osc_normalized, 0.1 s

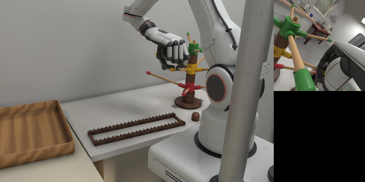R 444 -200 207, -32 -1 -95, -90 -31 31, 0, tips 23 53 155, 26 78 157, 9 64 89, -14 61 80, -31 59 72. Base. Camera -327 658 617, 70 -59 -40, -64 -77 2

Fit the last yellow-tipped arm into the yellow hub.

[0.000, 0.000, 0.000, 0.000, 0.000, 0.000, 1.00, 0.000, 0.010, -0.006, 0.006, -0.012, -0.009, 0.000, 0.000, 0.000, 0.000, 0.000, 0.000, 0.000, 0.000, 0.000, 0.000, 0.000, 0.000]
